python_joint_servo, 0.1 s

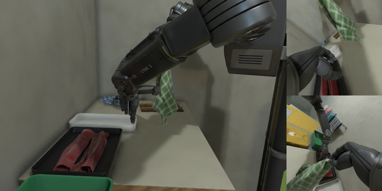R joints 111 26 -95 127 76 -37 40, 342 112 363, 6 24 -97, 22 94 25, 0, tips 13 38 102, 19 47 105, 4 46 104, -11 42 103, -24 44 92. L joints 76 91 -105 118 124 -32 -68, 377 295 142, 9 -16 -98, -45 88 -18, 37, tips 12 -15 104, 17 -64 105, 3 -64 105, -11 -65 102, -23 -66 92. Torso joints 833. Base. Camera 66 878 373, 41 -88 -24, -90 -43 2
right.servo_j([1.931, 0.447, -1.663, 2.225, 1.331, -0.639, 0.697])
right.gripper.move(0.000)
right.move_thumb(0.013, 0.038, 0.102)
right.move_index(0.019, 0.047, 0.105)
right.move_middle(0.004, 0.046, 0.104)
right.move_ring(-0.011, 0.042, 0.103)
right.move_little(-0.024, 0.044, 0.092)
left.servo_j([1.319, 1.593, -1.825, 2.063, 2.167, -0.550, -1.183])
left.gripper.move(0.037)
left.move_thumb(0.012, -0.015, 0.104)
left.move_index(0.017, -0.064, 0.105)
left.move_middle(0.003, -0.064, 0.105)
left.move_ring(-0.011, -0.065, 0.102)
left.move_little(-0.023, -0.066, 0.092)
torso.move(0.833)
base.move(0.000, 0.000, 0.000)

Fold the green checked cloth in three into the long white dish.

right.servo_j([1.905, 0.464, -1.686, 2.251, 1.292, -0.636, 0.697])
right.move_thumb(0.015, 0.050, 0.096)
right.move_index(0.017, 0.037, 0.101)
right.move_middle(0.004, 0.043, 0.103)
left.move_thumb(0.013, -0.015, 0.104)
left.move_middle(0.004, -0.064, 0.105)
left.move_little(-0.023, -0.067, 0.092)
